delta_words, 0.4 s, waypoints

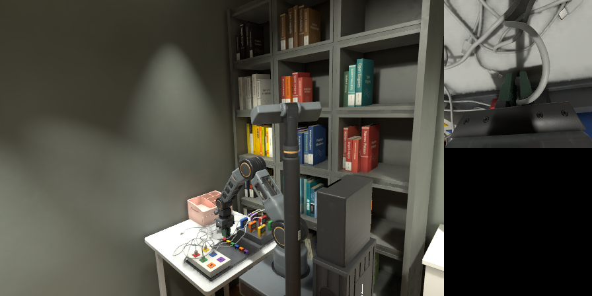R -24 738 1320, 0 100 0, 75 0 66, 11. Base. Camera 762, -1 18 98, 100 6 0

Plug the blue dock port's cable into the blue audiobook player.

R up 24 close 10 B500500500
